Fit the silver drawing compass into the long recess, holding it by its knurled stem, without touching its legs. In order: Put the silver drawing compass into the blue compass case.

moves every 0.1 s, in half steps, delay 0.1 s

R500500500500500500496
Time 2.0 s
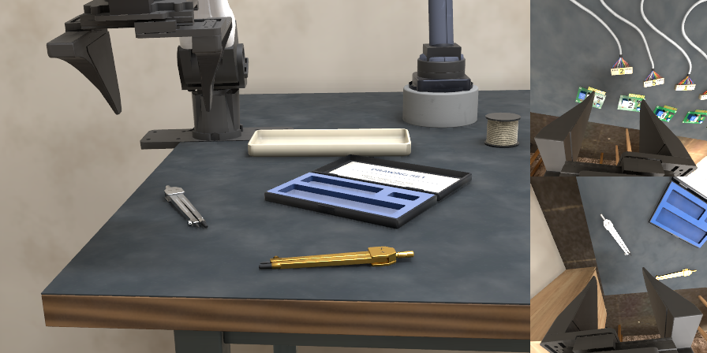C518 R477534407500600503600500492075 L625535396500600502600500493075

R498504511497496500500
R496512531490490500483
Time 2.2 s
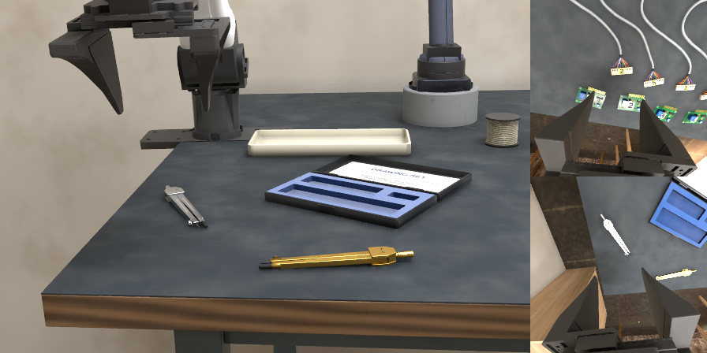C518 R476534408501600502600500493071 L625535396500600502600500493075

R491522552480480500500
R485530564469470499483
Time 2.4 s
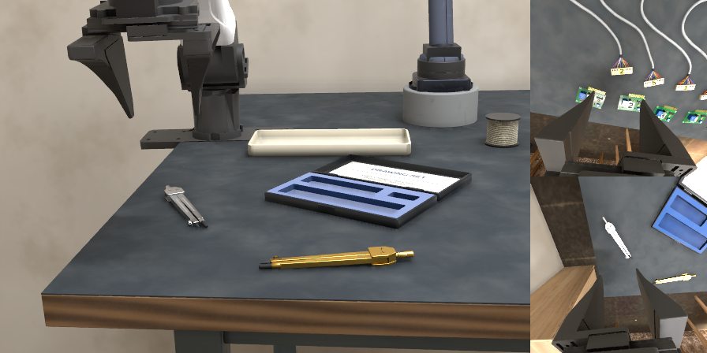C518 R476536411500600499600500497055 L625535396500600502600500493075

R484538572464462495500
R487546572462460493494
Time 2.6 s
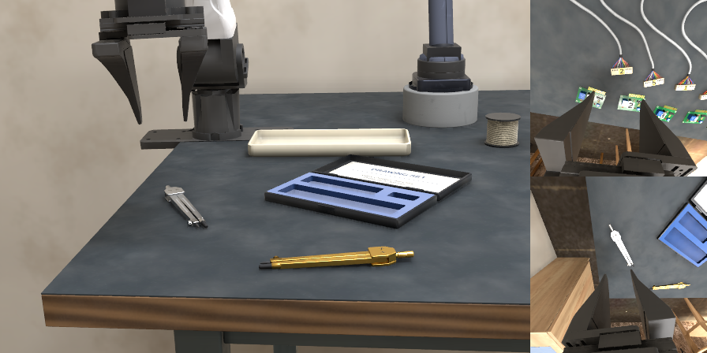C518 R474539419503599484599499512038 L625535396500600502600500493075

R491552564467464493500
R496556551472470493500
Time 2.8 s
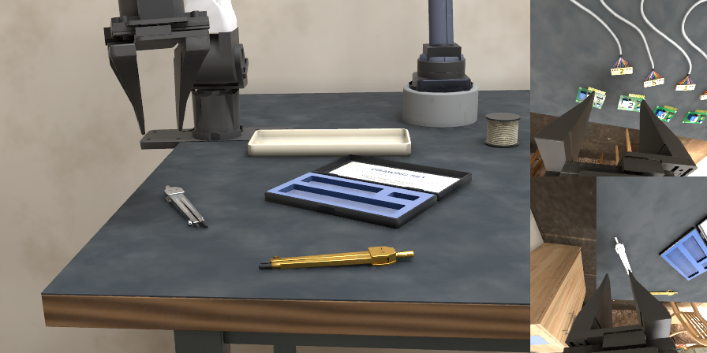C518 R473543424507597475597499522032 L625535396500600502600500493075

R500550533484480495500
R502542519
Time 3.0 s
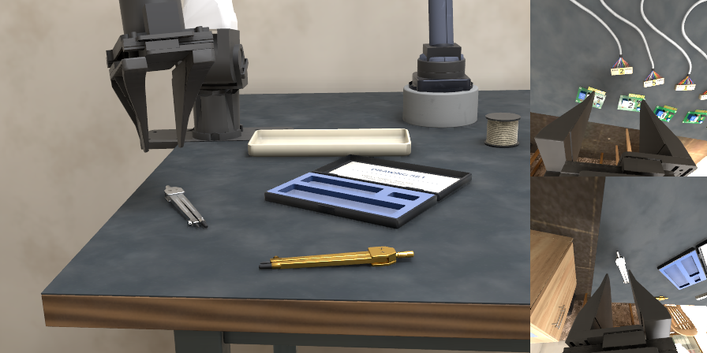C518 R473549429512594468595499532032 L625535396500600502600500493075

R502528509496498498500
R501514504497500500500
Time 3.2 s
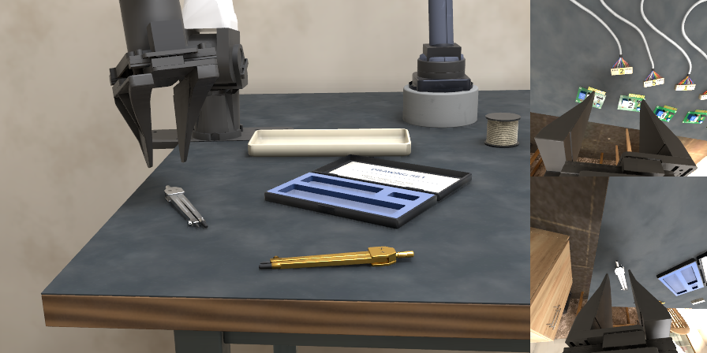C518 R473553430513593467594499534032 L625535396500600502600500493075

hold
hold
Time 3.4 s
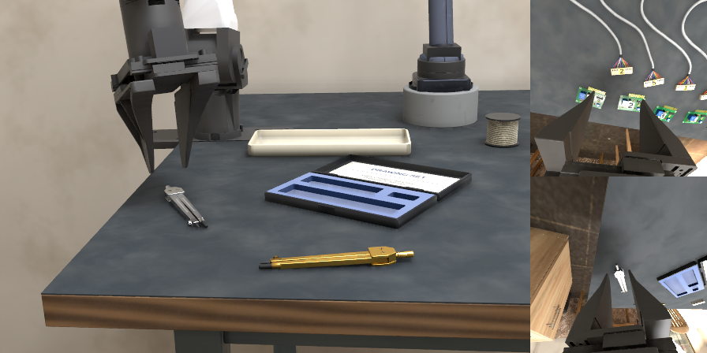C518 R473553431513593466594499534032 L625535396500600502600500493075

R498500501
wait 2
R500506500
R500512500
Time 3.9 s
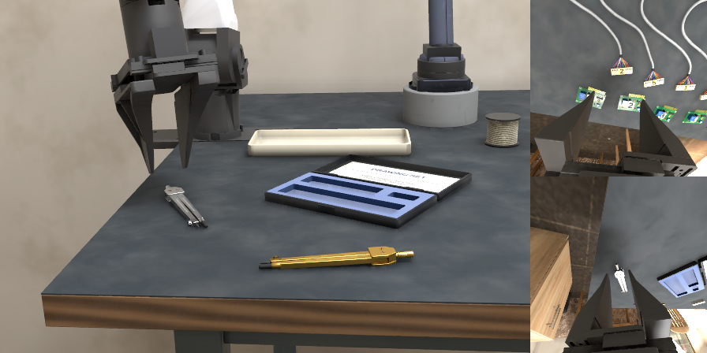C518 R473553431513593466594499534032 L625535396500600502600500493075

R498520501501500502500
R498524501
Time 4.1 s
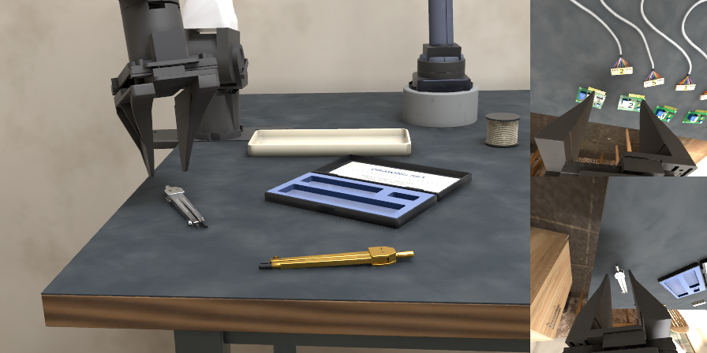C518 R473555430513593466594499534032 L625535396500600502600500493075

R498524501
R501520502
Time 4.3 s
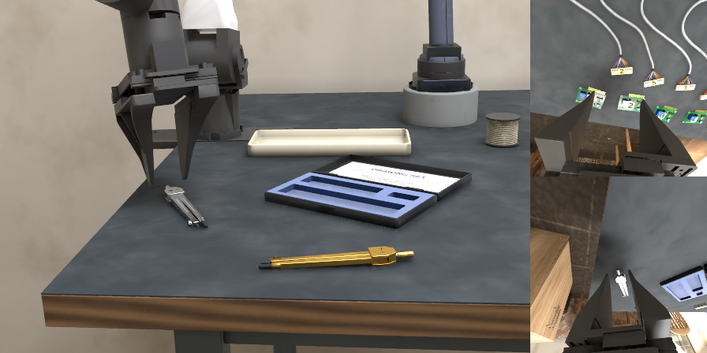C518 R473557431513593466594499534032 L625535396500600502600500493075

R501516502
R501514502
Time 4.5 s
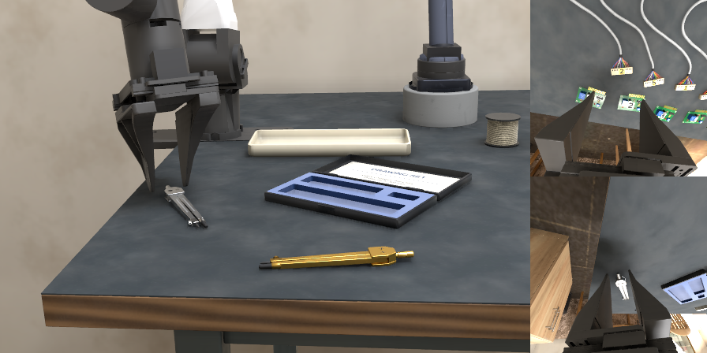C518 R473559431513593466594499534032 L625535396500600502600500493075

R501510502
hold
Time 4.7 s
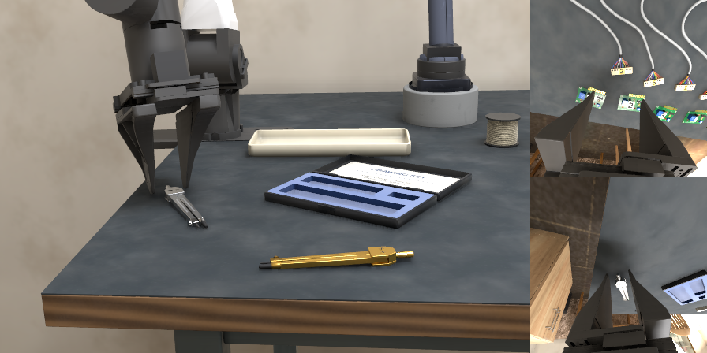C518 R473559430513593466594499534032 L625535396500600502600500493075

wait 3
R498504501500500500491
R498500501500500500468
hold
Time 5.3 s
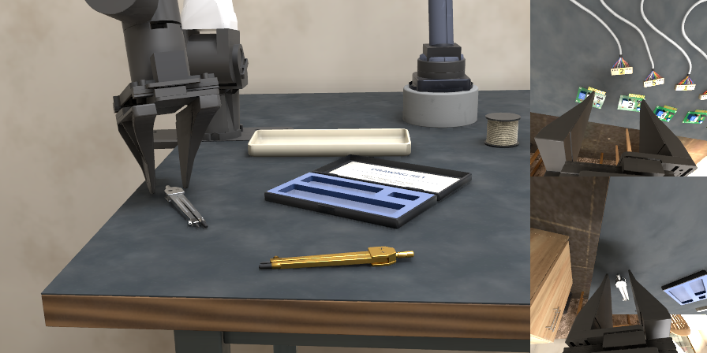C518 R473559430513593466594500534030 L625535396500600502600500493075

R501500502
hold
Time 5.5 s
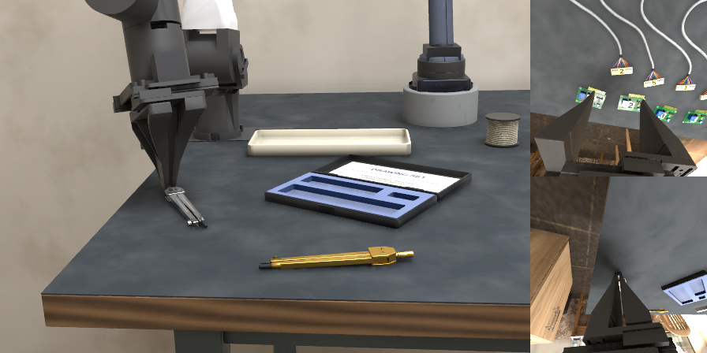C518 R473559431513593466594499534003 L625535396500600502600500493075

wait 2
R508480501500496500500
R520460500501492502500
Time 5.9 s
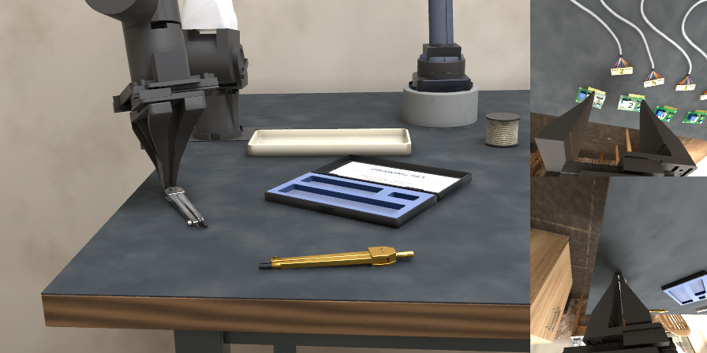C518 R473558431513594467594499535003 L625535396500600502600500493075

R550446490501476502500
R579446478502458503500
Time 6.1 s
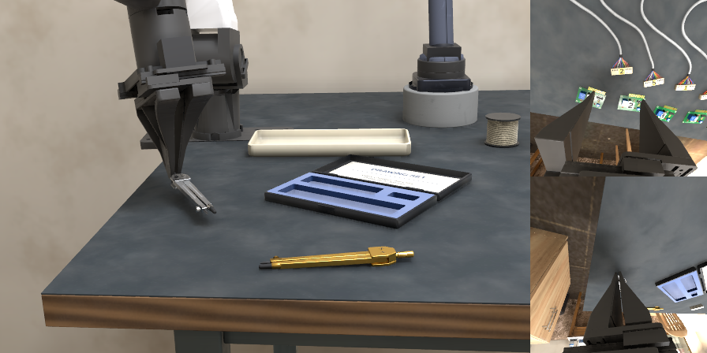C518 R476554431514594468593499538003 L625535396500600502600500493075

R595458473504446505500
R595476473505444504500
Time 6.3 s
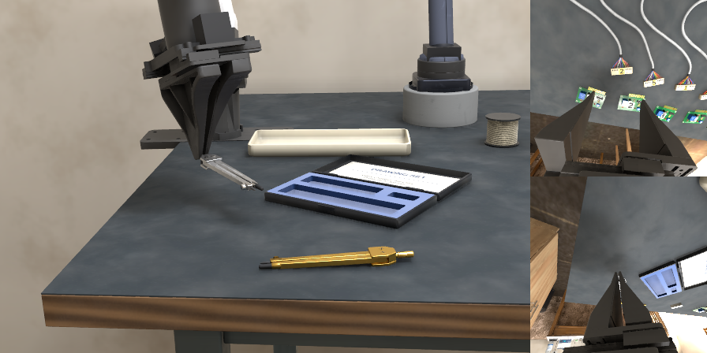C518 R485549428518594472585500553003 L625535396500600502600500493075

R586498478505450504500
R574514482504462505500
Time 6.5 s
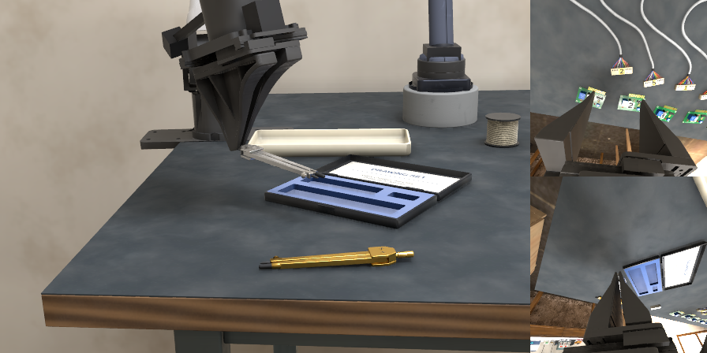C518 R496548425522595478571500570003 L625535396500600502600500493075

R554522489502478503500
R538524491
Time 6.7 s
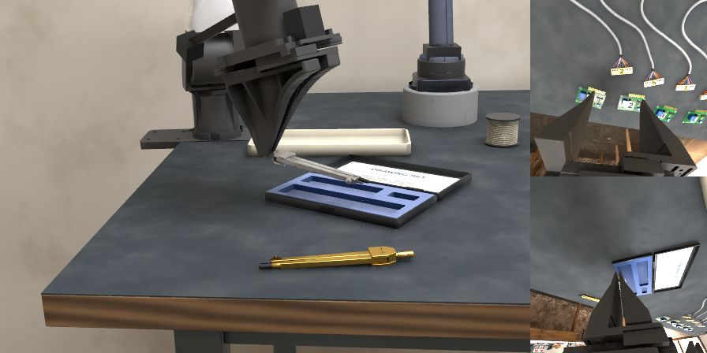C518 R502550424522596481565500576003 L625535396500600502600500493075

R520516493
hold
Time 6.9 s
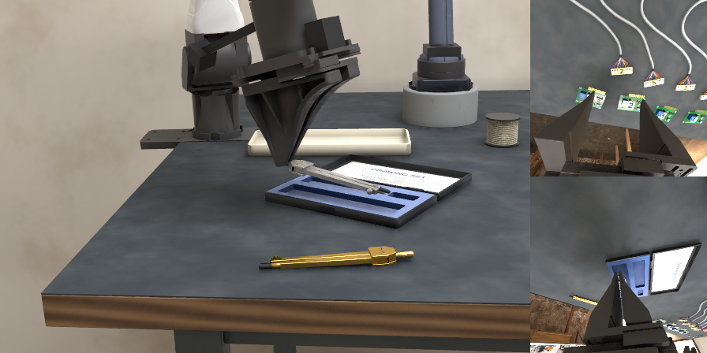C518 R504552424523596481564500577003 L625535396500600502600500493075

hold
hold
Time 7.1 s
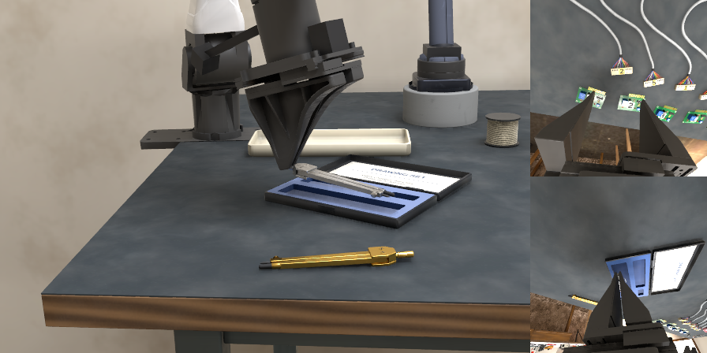C518 R504552423523595481564500577003 L625535396500600502600500493075

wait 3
R502512503
R504520505
R502520506
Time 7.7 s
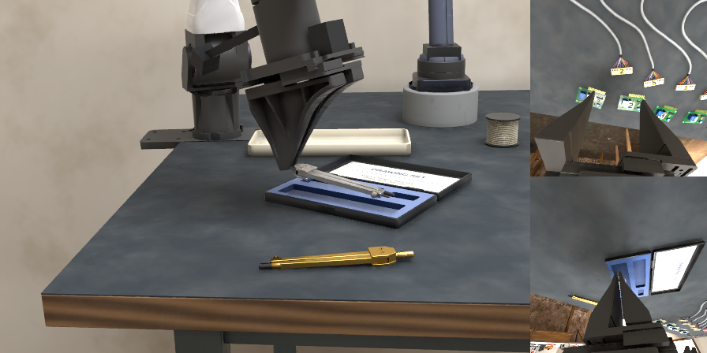C518 R504552423523595481564500577003 L625535396500600502600500493075

R501516502
R504512495499500498500
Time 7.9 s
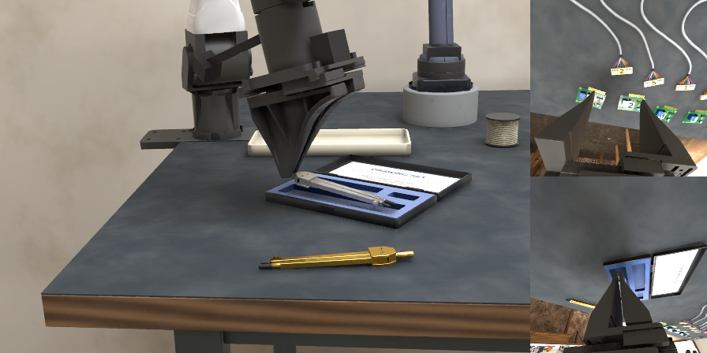C518 R505555424523596481564500577003 L625535396500600502600500493075

R505510494496500495500
R505508496495500494500
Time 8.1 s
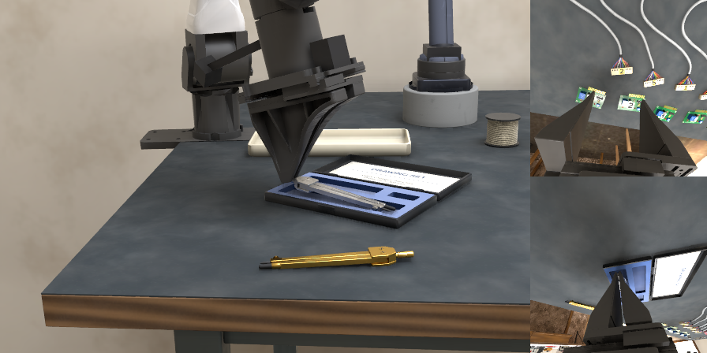C518 R505556424523595481564500577003 L625535396500600502600500493075

R502508499495500494500
R499506498495500494500
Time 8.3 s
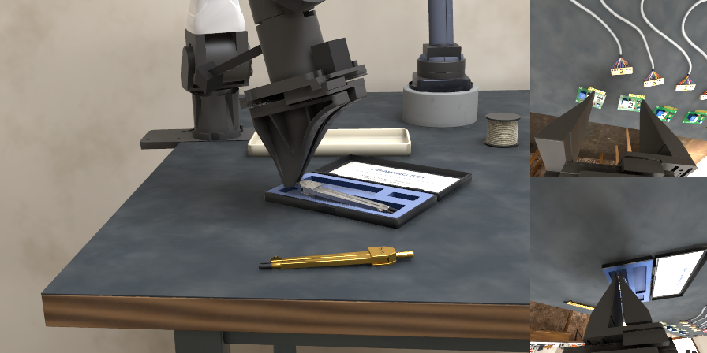C518 R505557423526594479564500577003 L625535396500600502600500493075

R497506500496500495500
R497504500498500497500
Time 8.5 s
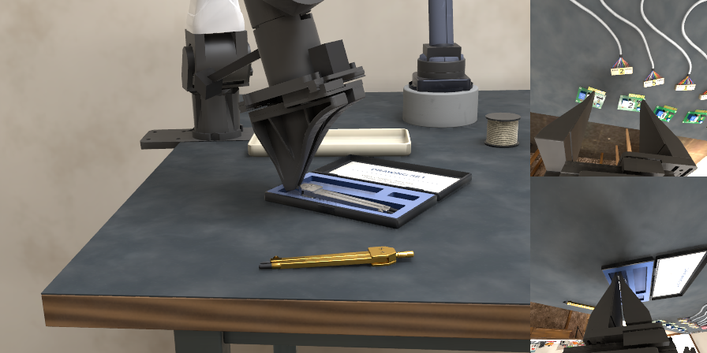C518 R505557423527594478564499577003 L625535396500600502600500493075

hold
R500498500
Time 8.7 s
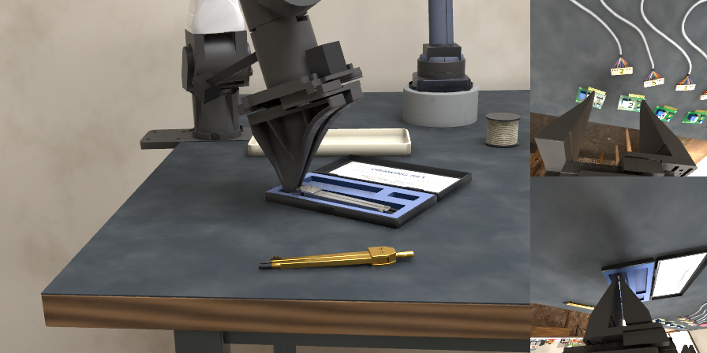C518 R505558423528593477564499577003 L625535396500600502600500493075

R500496500
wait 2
R499496498498500501511
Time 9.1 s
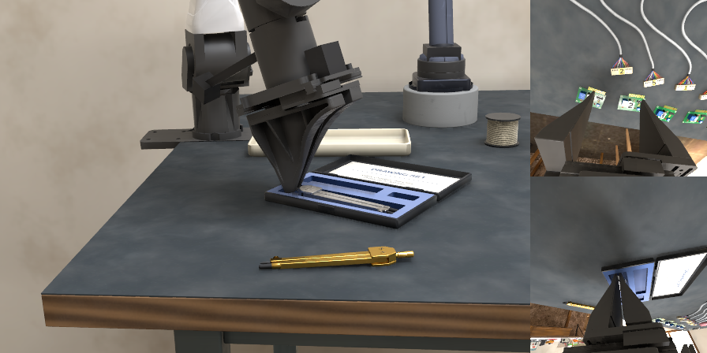C518 R505558423528593478564499577003 L625535396500600502600500493075

hold
hold
